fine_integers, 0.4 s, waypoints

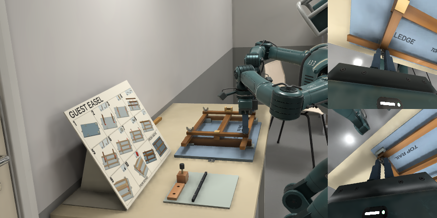R 351 -65 865, 0 0 -100, 40 92 0, 11. L 354 233 862, 0 0 -100, 11 -99 0, 11. Base. Camera 214 1632 1323, 30 -92 -26, -95 -29 -6
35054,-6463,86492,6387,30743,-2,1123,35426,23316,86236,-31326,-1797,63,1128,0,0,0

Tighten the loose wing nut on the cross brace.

35055,-6469,86498,19174,24871,-17,26,35573,23429,86231,-28972,12210,36,27,1,1,0
